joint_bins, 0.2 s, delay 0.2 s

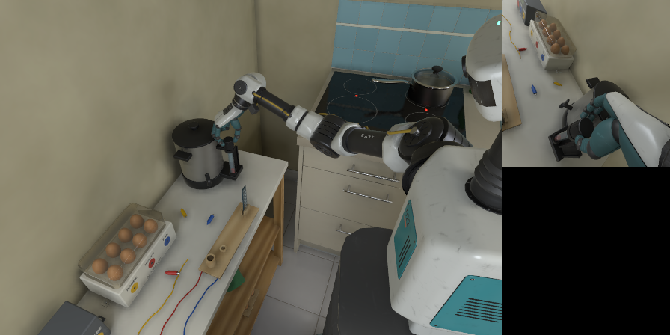R joints 41 43 63 57 -81 -41, 541 -526 217, -1 0 -100, 91 40 -1, 29, tips 16 26 124, 24 70 125, 6 71 125, -10 40 65, -22 39 59. Torso joints 437. Base. Camera 218 337 945, 20 -70 -69, -97 -22 -6

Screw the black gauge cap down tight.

103 129 163 101 147 204 32 128 126 129 129 129 129 128 128 129 128 128 127 128 128 127 128 128 128 128
